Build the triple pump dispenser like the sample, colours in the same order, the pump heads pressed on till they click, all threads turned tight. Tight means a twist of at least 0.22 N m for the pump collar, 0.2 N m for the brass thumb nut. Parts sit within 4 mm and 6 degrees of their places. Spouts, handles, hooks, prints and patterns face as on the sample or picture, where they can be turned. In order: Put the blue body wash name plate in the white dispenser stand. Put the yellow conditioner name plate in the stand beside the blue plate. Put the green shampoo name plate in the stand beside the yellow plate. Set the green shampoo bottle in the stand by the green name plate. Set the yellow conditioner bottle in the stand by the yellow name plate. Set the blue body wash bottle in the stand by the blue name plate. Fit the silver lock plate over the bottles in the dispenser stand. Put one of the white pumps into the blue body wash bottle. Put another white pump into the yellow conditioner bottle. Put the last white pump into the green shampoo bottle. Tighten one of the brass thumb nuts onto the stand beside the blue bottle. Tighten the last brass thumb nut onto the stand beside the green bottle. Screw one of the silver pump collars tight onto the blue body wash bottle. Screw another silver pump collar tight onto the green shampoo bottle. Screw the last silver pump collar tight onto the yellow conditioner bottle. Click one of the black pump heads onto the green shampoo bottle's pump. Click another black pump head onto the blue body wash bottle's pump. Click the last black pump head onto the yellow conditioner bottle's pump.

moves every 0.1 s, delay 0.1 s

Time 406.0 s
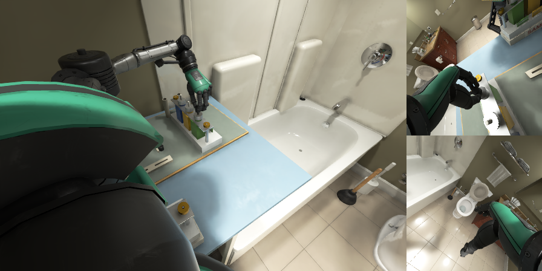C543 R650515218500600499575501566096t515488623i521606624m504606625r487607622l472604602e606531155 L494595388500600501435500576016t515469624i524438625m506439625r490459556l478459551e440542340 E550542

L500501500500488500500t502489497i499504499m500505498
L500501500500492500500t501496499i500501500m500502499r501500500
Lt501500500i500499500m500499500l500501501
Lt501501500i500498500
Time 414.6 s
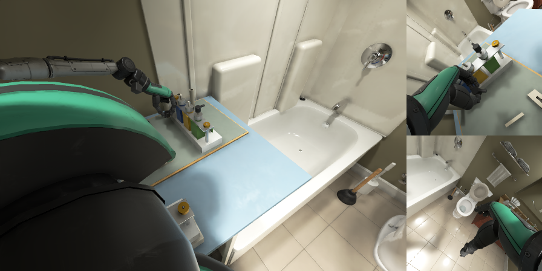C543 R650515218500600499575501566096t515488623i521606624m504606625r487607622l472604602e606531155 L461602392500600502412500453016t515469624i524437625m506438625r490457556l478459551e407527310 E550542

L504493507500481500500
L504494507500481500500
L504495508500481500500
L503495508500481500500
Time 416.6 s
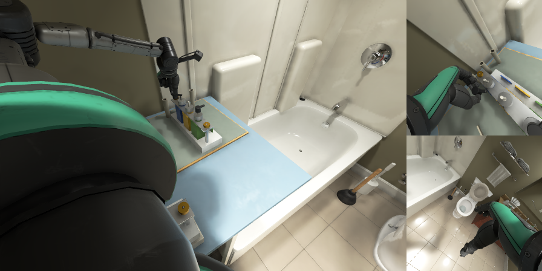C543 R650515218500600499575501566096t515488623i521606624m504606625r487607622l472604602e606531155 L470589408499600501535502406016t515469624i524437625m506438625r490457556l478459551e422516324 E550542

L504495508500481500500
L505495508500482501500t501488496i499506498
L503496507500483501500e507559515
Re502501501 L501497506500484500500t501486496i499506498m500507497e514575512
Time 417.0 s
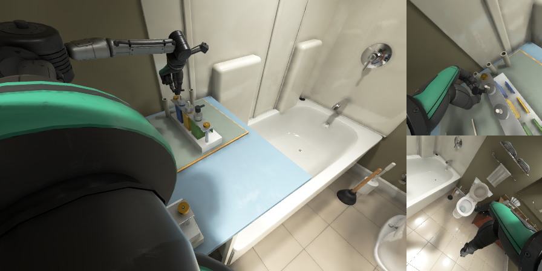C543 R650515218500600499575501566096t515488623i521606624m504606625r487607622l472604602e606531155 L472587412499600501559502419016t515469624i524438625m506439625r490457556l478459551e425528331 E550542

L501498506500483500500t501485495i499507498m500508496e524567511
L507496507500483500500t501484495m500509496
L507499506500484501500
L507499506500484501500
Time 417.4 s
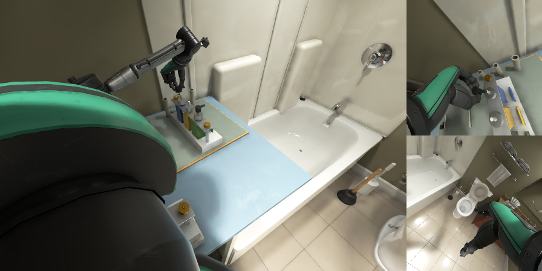C543 R650515218500600499575501566096t515488623i521606624m504606625r487607622l472604602e606532155 L472586414500600500578500438015t515469624i524438625m506439625r490457556l478459551e435554335 E550542

L505502505500487501500t501486496i499506498m500507497l500500499
L503507504501491500500t501489497i499505498m500506497
L501507503501494500500
Li499505499m499506498
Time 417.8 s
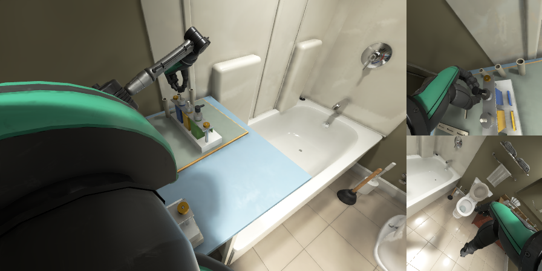C543 R650515218500600499575501566096t515488623i521606624m504606625r487607622l472604602e606532156 L474588416499600500588501453016t515469624i524438625m507439625r490457556l478458551e444559339 E550542

hold
hold
hold
L500501500500498500500
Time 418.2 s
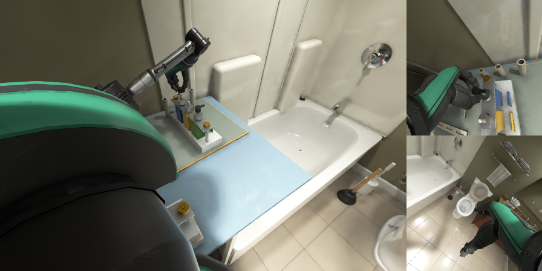C543 R650515218500600499575501566096t515488623i521606624m504606625r487607622l472604602e606532156 L474588417499600500589501454016t515469624i524438625m506438625r490457556l478459551e446560339 E550542

L500502500500495500500
L500505500500495501500
L500508500500497501500
L499508500
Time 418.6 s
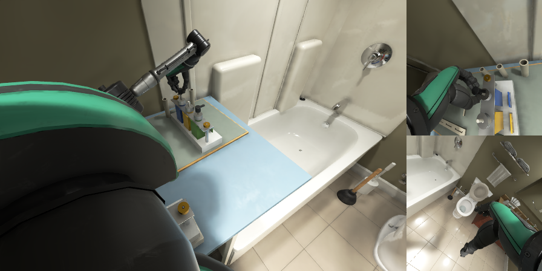C543 R650515218500600499575501566096t515488623i521606624m504606625r487607622l472604602e606532156 L474590417498600500591502459016t515469624i524438625m506438625r490457556l478459551e447560339 E550542

L499505501
L499502500
L499501498
L500501498
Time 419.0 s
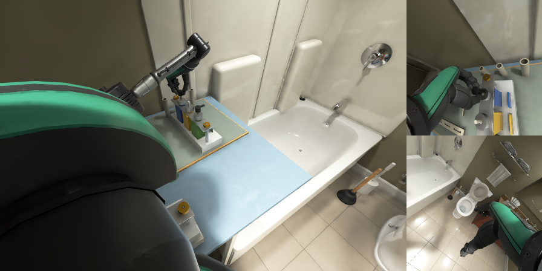C543 R650515218500600499575501566096t515488623i521606624m504606625r487607622l472604602e606532156 L474592417498600500591502459016t515469624i524438625m506439625r490457556l478459551e448561339 E550542

L501501499
L502501500t501487497i499506498m500507497
Lt501486496i499507498m500508496
L501501501t502484495i499508497m500509496
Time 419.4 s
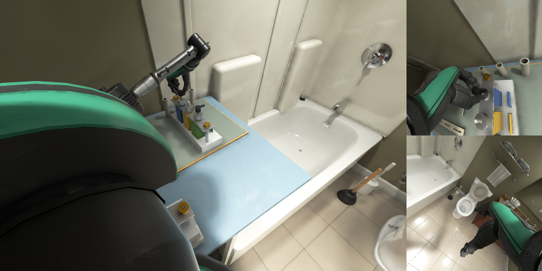C543 R650515218500600499575501566096t515488623i521606624m504606625r487607622l472604602e606532156 L474592416498600500591502459016t515469624i524438625m506439625r490457556l478459551e447561339 E550542

L500502502
L500503501
L499503500i498507498
L499504500
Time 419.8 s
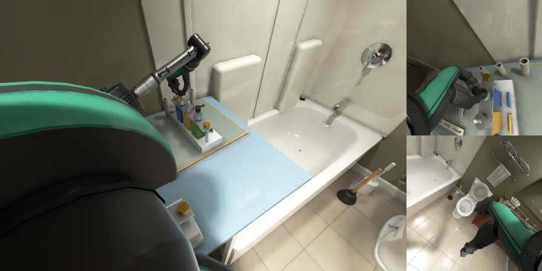C543 R650515218500600499575501566096t515488623i521606624m504606625r487607622l472604602e606532156 L474592417498600500591502459015t515469624i524438625m507439625r490457556l478459551e448561339 E550542

L500505500
hold
hold
L499506500499500499500t502481494i499509497m499510496
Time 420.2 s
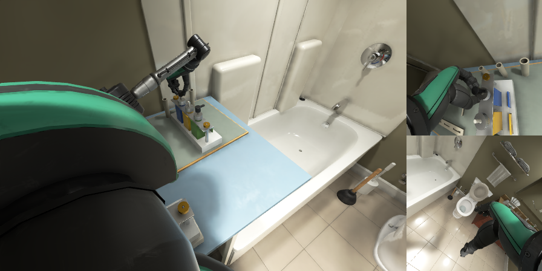C543 R650515218500600500575501566096t515488623i521606624m504606625r487607622l472604602e606532156 L474592417498600501591502459015t515469624i523438625m507439625r490457556l478459551e447561339 E550542

L499508500500501499500t503472489i498514496m499514494l500500501
L500510500t503471488i498514495m499514493
L500511500t503471488i498514495m499515493
L500512500499500500500l501500500
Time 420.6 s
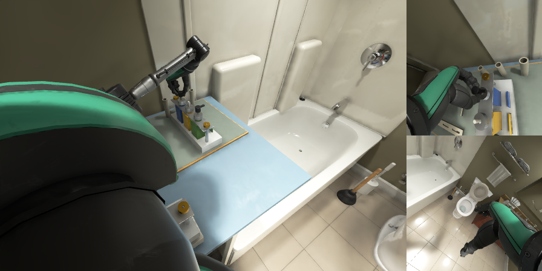C543 R650515218500600500575501566096t515488623i521606624m504606625r487607622l472604602e606532156 L474593417499600502591501459014t515468624i524438625m507440624r489457556l478458551e446562339 E550542

L500513501
L500513501t503471488m499514494
L500512501
L500509501
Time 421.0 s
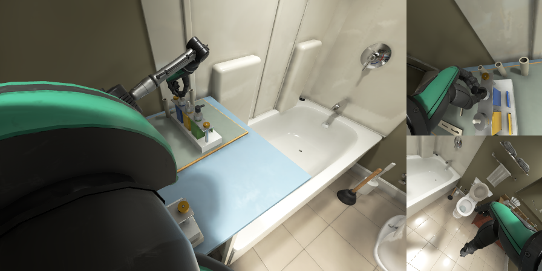C543 R650515218500600500575500566096t515488623i521606624m504606625r487607622l472604602e606532156 L473594417500600502591501459014t515467624i524438625m506439624r489457556l478458551e446562339 E550542

L500506501
hold
L500506500
hold
hold
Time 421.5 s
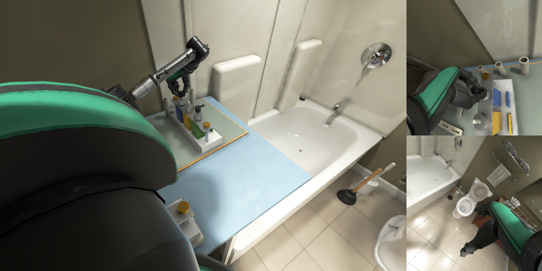C543 R650515218500600500575501566096t515488623i521606624m504606625r487607622l472604602e606532156 L473594417499600501591501459013t515467624i524438625m506439625r489457556l478458551e446562339 E550542

L500504501t503474489i497513495m499513494
L500502501t502481493i498509497m500509496
L500502500t501494498i499503499m500503499
L500502500t500501500i501500500m501500500
Lt500501500i500499500m500499500
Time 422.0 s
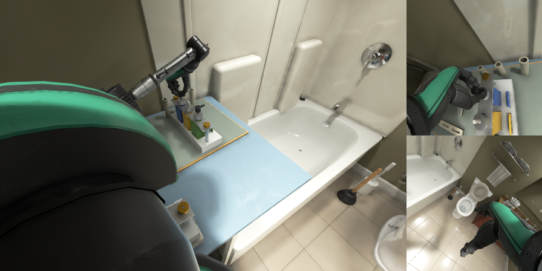C543 R650515218500600499575501566096t515488623i521606624m504606625r487607622l472604602e606532156 L474594416499600501591501459015t515468624i524437625m506438625r489457556l478458551e446562339 E550542

Lt500501500i500498500m500499500
Lt500502500i500498500m500498500
Lt500504500i500496500m500496500
Li500497500
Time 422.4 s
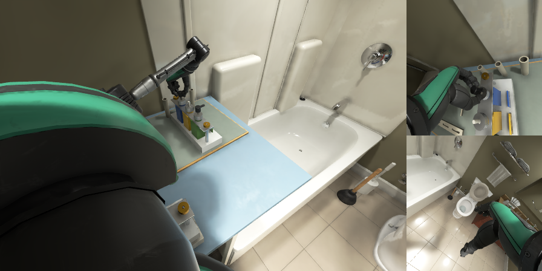C543 R650515218500600499575501566096t515488623i521606624m504606625r487607622l472604602e606532156 L474594416499600501591501459020t515471624i525435625m506436625r489457556l478458551e446562338 E550542

Li500499500r500501501l500501501
Lr500502504
Li499500500r500501503l501502505
Lm500499500r500501507l501501504
Ll501502504
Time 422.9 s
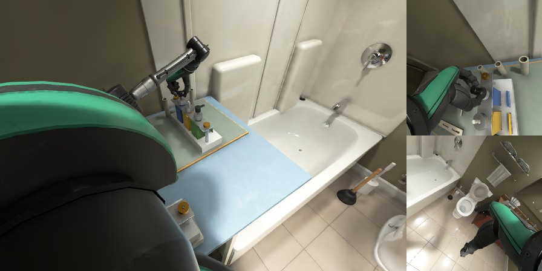C543 R650515218500600499575501566096t515488623i521606624m504606625r487607622l472604602e606532156 L474594416499600501591501459025t515473624i524433625m506433625r490459559l478460553e446562339 E550542

Lr500501505l501501503
Lr500500502
L500498500r500500501
L500488500l500500501
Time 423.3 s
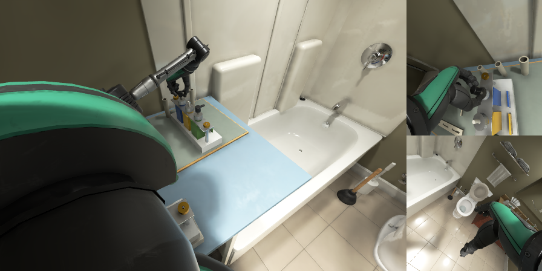C543 R650515218500600499575501566096t515488623i521606624m504606625r487607622l472604602e606532156 L474594416499600501591501459026t515473624i524433625m506432625r490460565l479462558e446562338 E550542

L500479500r500500501
L499483499501500503500l500499501
L500493499502500505500
hold
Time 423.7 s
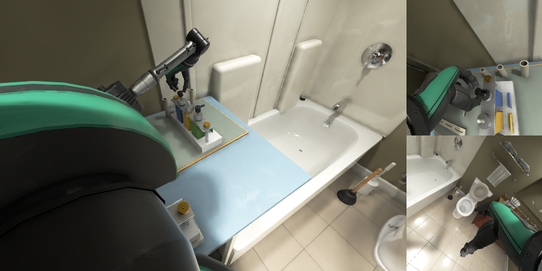C543 R650515218500600499575501566096t515488623i521606624m504606625r487607622l472604602e606532156 L473588416498600501591503459026t515473624i524433625m506432625r490460566l479462559e447560339 E550542

L500500500501500501500
hold
Lt500497500i500504500m500505500
L500499500
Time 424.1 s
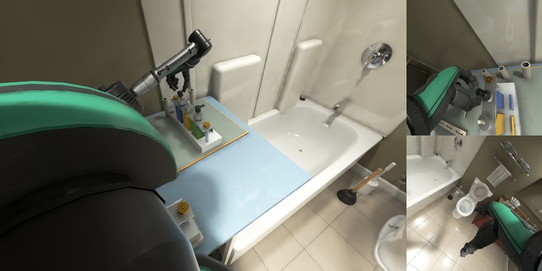C543 R650515218500600499575501566096t515488623i521606624m504606625r487607622l472604602e606532156 L473588416495600503591506459026t515473624i524433625m506432625r490460566l479461559e447560339 E550542

Li500504500m500505500
Lt500497500i500504500m500505500
Li500504500m500505500
Lt500497500i500504500m500505500
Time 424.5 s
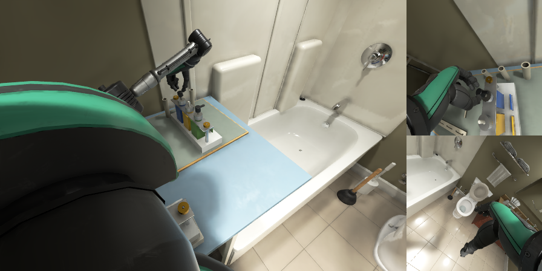C543 R650515218500600499575501566096t515488623i521606624m504606625r487607622l472604602e606532156 L473588416495600503591506459017t515470624i524438625m506438625r490460566l479461559e447560339 E550542

Lt500497500i500504500m500504500
Li500504500
Lt500497500
Lt500497501i500501500
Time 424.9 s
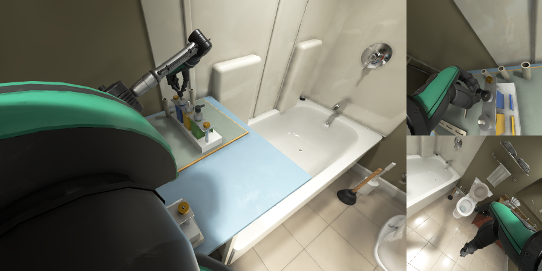C543 R650515218500600499575501566096t515488623i521606624m504606625r487607622l472604602e606532156 L473588416495600503591506459008t515467624i524443625m506444625r490460566l479461559e447560339 E550542

Lt500497500
Lt500499500i500501500m500501500
L500502500t500494498i499503499m500503499r500500498l500500499
L500505500t500499500i500501500m500501500r500500499l501500500
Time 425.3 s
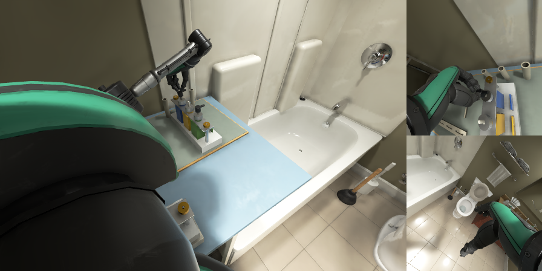C543 R650515218500600499575501566096t515488623i521606624m504606625r487607622l472604602e606532156 L473588416495600503591506459004t516464624i524444625m506444625r490460566l479461559e447560339 E550542

L500505500i500499500m500499500r501500500l500500501
L502504500r500500501
Lt499502501
L501506501
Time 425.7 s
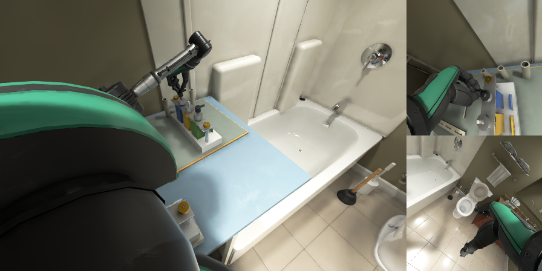C543 R650515218500600500575501566096t515488623i521606624m504606625r487607622l472604602e606532156 L474589417495600503591506459001t515461623i523445625m506445625r490460566l478461560e447561339 E550542

L501509501
L500513500t499504502i500499501
L500517500
L500520500
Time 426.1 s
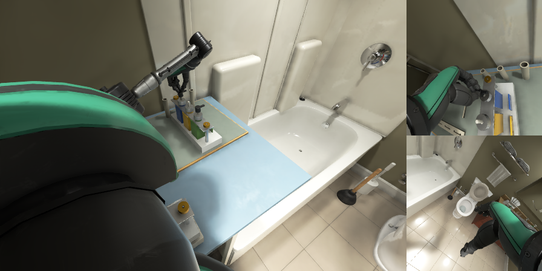C543 R650515218500600500575501566096t515488623i521606624m504606625r487607622l472604602e606532156 L474589417495600504591506459001t515460624i523445625m506444625r490460566l478461560e448561340 E550542

L499521500t499505502m500499501
Lt499505501i501498501m500499501
L499514501
L500508501t499506501
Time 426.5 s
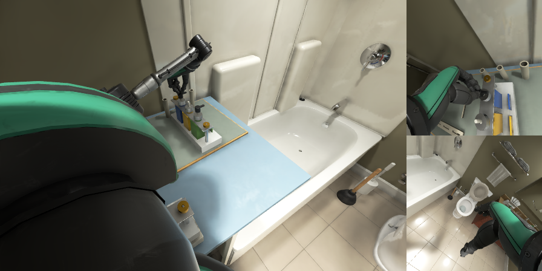C543 R650515218500600500575500566096t515488623i521606624m504606625r487607622l472604602e606532157 L474591418495600505591507459000t515461625i523445625m506445624r490460566l478461560e447562340 E550542

L500503501i501497501m500498502
L500498501i501496501m500497502
L499496500t499509500i501491501m501492502
L499496499t500510499i500488500m501486500
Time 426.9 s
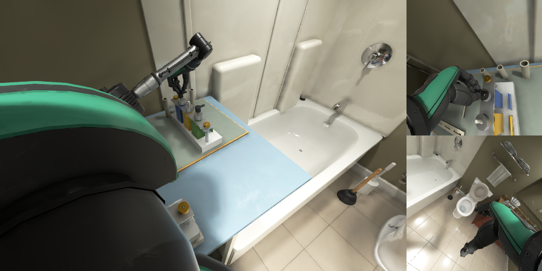C543 R650515218500600499575501566096t515488623i521606624m504606625r487607622l472604602e606532156 L474590417495600503591506459006t515465625i524444626m506445626r490460566l478461560e448561339 E550542

Li499490499m500489499
L500499500
Lm500499500
hold
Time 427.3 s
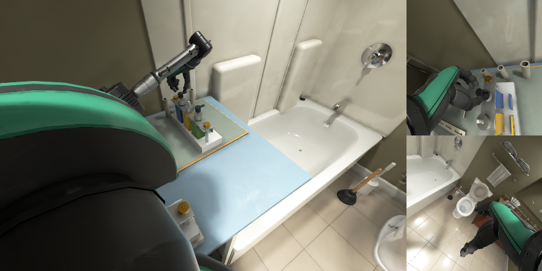C543 R650515218500600499575501566096t515488623i521606624m504606625r487607622l472604602e606532156 L474589416495600503591506459028t515475624i524432625m506431625r490460566l478461560e448561339 E550542

hold
hold
hold
L500503500499502499500
L499507500498505498500
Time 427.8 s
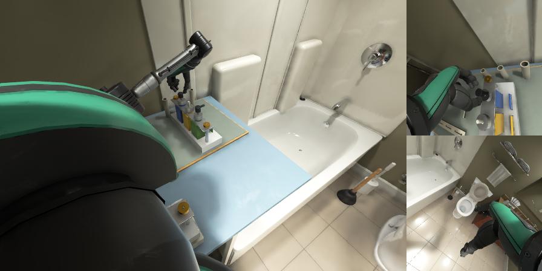C543 R650515218500600499575501566096t515488623i521606624m504606625r487607622l472604602e606532156 L474589417495600503591506458029t515475624i524431625m507432626r490460566l478461560e448561339 E550542

L498508500499507498500
L499507500499507498500e487496496
L499507500499506498500
L499506500499505498500
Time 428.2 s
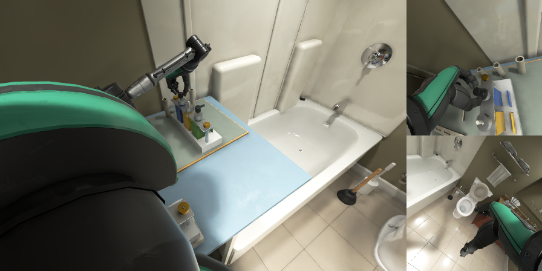C543 R650515218500600499575501566096t515488623i521606624m504606625r487607622l472604602e606532156 L474593416498600501586502450029t515475624i524431625m507432626r490460566l478461560e444561338 E550542

hold
L500500500500501499500
hold
Lt500494500i500504500m500506500
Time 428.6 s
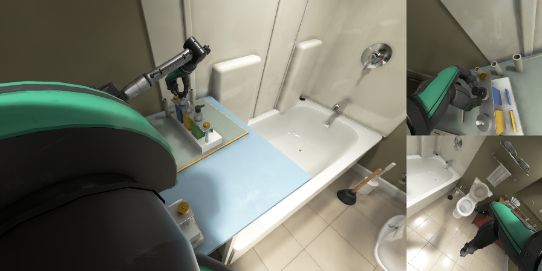C543 R650515218500600499575501566096t515488623i521606624m504606625r487607622l472604602e606532156 L474594417500600501584501446029t515475624i524431625m507432626r490460566l478461560e442560337 E550542

hold
Lt500494500i500504500m500506499
Lt501500500i500504500m500506499
Li500504500m500501499
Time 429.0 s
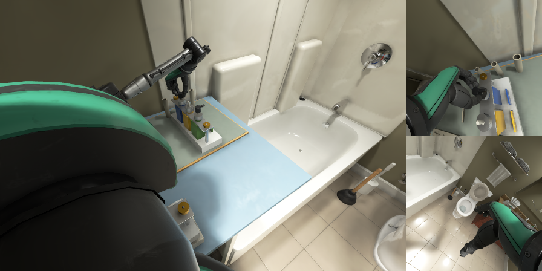C543 R650515218500600499575501566096t515488623i521606624m504606625r487607622l472604602e606532156 L474594417500600501584501446019t515471625i524436625m507437626r490460566l478461560e442560337 E550542

Lt500500499i500504500
Lt500498499i500501500m499501499
Lt500493498i500501499m499504499r500500499l501500499
Lt501488497i499503498m499506498r500500497l501500497
Li499504499
Lr500500497l501500497
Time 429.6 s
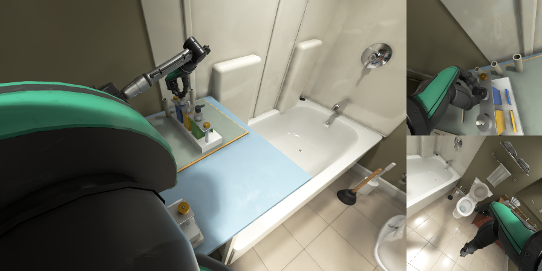C543 R650515218500600499575501566096t515488623i521606624m504606625r487607622l472604602e606532156 L474594416500600501584501446017t515470624i524438625m506439625r490460565l479461559e442560337 E550542

Li499505499m500506498r500500497
Ll501500498
Lr500500497l500500498
Lt500489497l500500498
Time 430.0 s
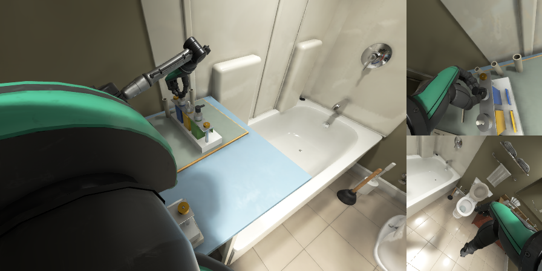C543 R650515218500600499575501566096t515488623i521606624m504606625r487607622l472604602e606532156 L474594416500600501584501446016t515470624i523438625m506439625r490460561l479461555e442560337 E550542

L500499500r500499497l500500498
L500498500t500488497l500499498
Li499505498m500506498r500499498
Li499506498r500499498l500499499
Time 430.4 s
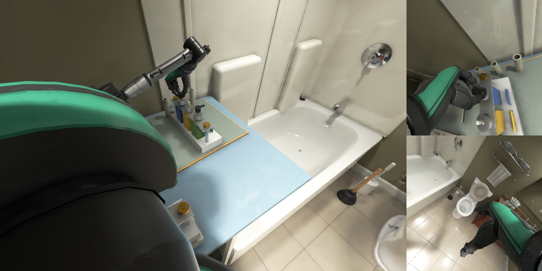C543 R650515218500600499575501566096t515488623i521606624m504606625r487607622l472604602e606532155 L474594416500600500584501446016t515470624i523438625m506439625r490459557l478460552e442560337 E550542

Lt501487496m500507497l500499499
L500500500r500499499l500499499
L500501500r499498499
L500501499
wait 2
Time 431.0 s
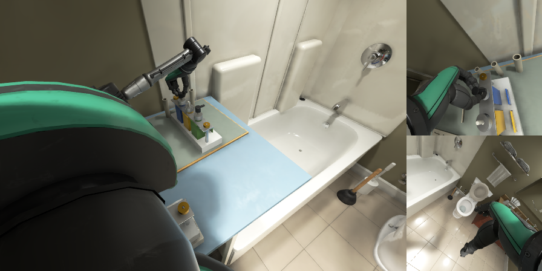C543 R650515218500600499575501566096t515488623i521606624m504606625r487607622l472604602e606532156 L474594417500600501584501446016t515469624i523439625m506439625r490457556l478458551e442560337 E550542

Lt500490498i500505499m500505498
Lt500497499i500502499m500502499
Lt500501500i500499500m500499500
Lt500501500i499498500m500499500
Lt500501500i499498500m500498500
Lt500502500i500498500m500498500
Lt500504500i500496500m500496500
hold
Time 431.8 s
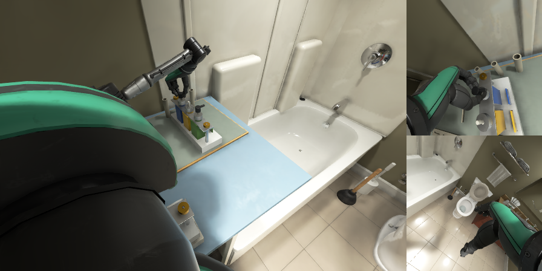C543 R650515218500600499575501566096t515488623i521606624m504606625r487607622l472604602e606532156 L474594416500600500584501446021t515472624i523436625m506436625r489457556l478458551e442560337 E550542

Lt500502500m500496500r500502504l500501501
Li500499500r500501503l501502505
L499498500t500501500i501498500m500497500r500502507l500501504
L499488500r500500504
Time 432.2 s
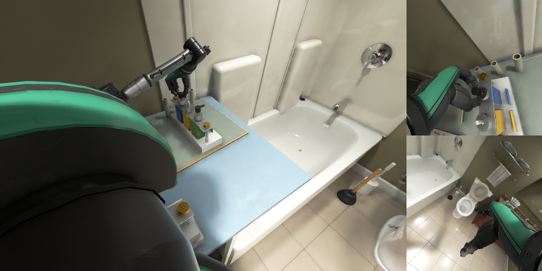C543 R650515218500600499575501566096t515488623i521606624m504606625r487607622l472604602e606532156 L474594416500600500584501446028t515475624i523432625m506432625r490458559l478460553e442560337 E550542

L496479497r500500504l500500502
L486485485500498500500r500500502
L475496474500497500500r500500502l501500502e457460487
L473505471r500500502l501500502
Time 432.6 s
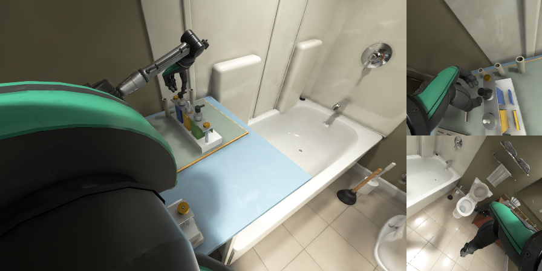C543 R650515218500600499575501566096t515488623i521606624m504606625r487607622l472604602e606532155 L471589414500600501585501448030t515476624i524431625m506430625r490459564l478460557e437557336 E550542

L476509471499499500500e472413484
Re498498497 L478512470499498500500r500501501e487427483
L472514468499496499500l500501501
L468516465499496499500
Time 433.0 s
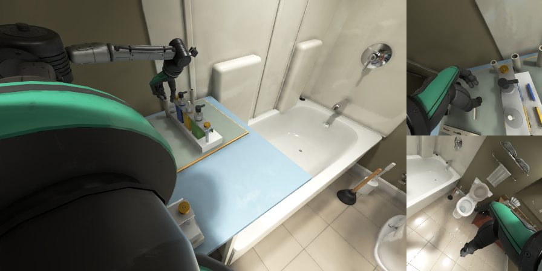C543 R650515218500600499575501566096t515488623i521606624m504606625r487607622l472604602e606531155 L461592401499600501586502449030t515476624i524431625m506430625r490459566l478460559e425525329 E550542

L465517463499496500500
L465517463499497500500
L466518464499497500500
L467517464500497500500
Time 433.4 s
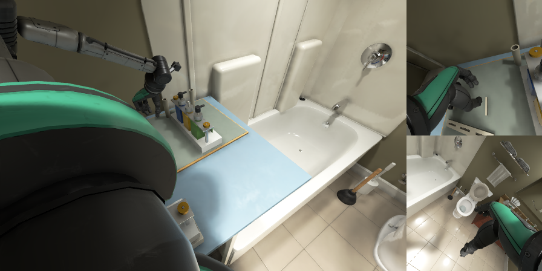C543 R650515218500600499575501566096t515488623i521606624m504606625r487607622l472604602e606531155 L447600386500600501589501454030t515476624i524431625m506430625r490460566l478461559e420509319 E550542

L468517464500497500500
L467517464499497501500
L467517464499497501500
L467517464500496500500
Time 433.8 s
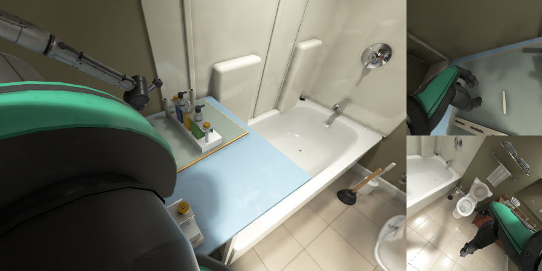C543 R650515218500600499575501566096t515488623i521606624m504606625r487607622l472604602e606531155 L432608370500600501591501458030t515476624i524431625m506430625r490460566l478461559e419501310 E550542

L467517464500496500500
L467517464499497500500
L467517464499497500500
L468518465500497500500
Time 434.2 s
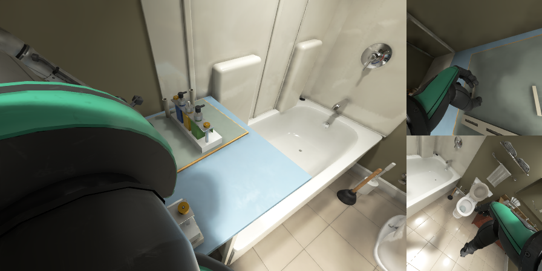C543 R650515218500600499575501566096t515488623i521606624m504606625r487607622l472604602e606531155 L418616354500600500593500463030t515476624i524431625m506430625r490460566l478461559e418497305 E550542

L470518467500497501500
L475519472500497501500
L484519482
L492517492
